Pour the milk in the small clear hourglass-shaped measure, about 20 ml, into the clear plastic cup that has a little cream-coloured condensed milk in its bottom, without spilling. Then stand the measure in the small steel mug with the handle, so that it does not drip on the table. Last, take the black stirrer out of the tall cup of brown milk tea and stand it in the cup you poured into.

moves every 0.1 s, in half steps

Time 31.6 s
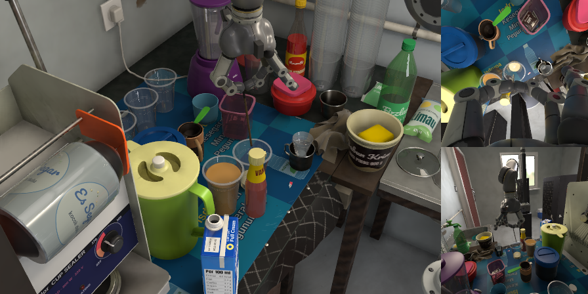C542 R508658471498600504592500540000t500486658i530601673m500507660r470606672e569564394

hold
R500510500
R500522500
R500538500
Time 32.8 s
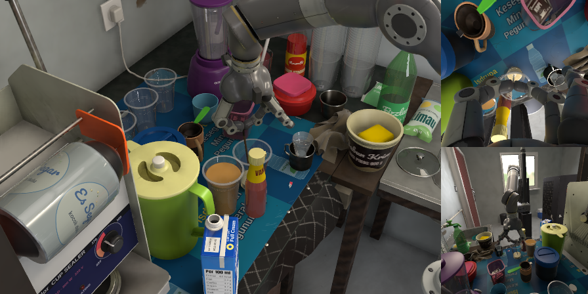C542 R508686471499600504592500540000t500486658i530601673m500507660r470606672e563574398

R500520500e496508502
R500512500
R500508498
hold
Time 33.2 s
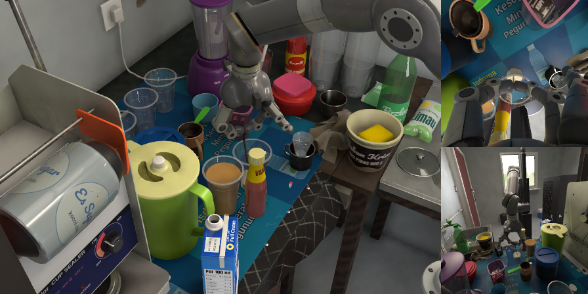C542 R508689471499600504592500540000t500486658i530601673m500507660r470606672e562575398

hold
hold
Rt500502499m500497499r500503498
Rt500501500m500499500r500501500
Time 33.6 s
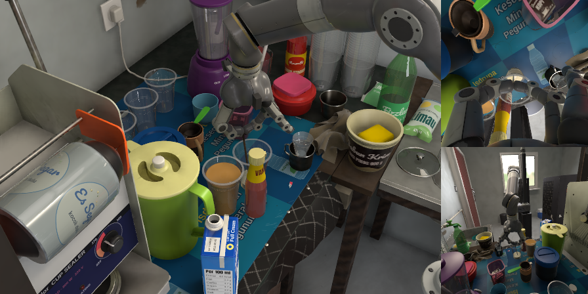C542 R508689471498600504592500540000t500486658i530601673m500507661r470606672e562575398

Rt500498500m500502500
Rt500497500m500503500
Rt500492500i500507496m500509499r500506496
Rt500487501i500513493m500515500r500512492
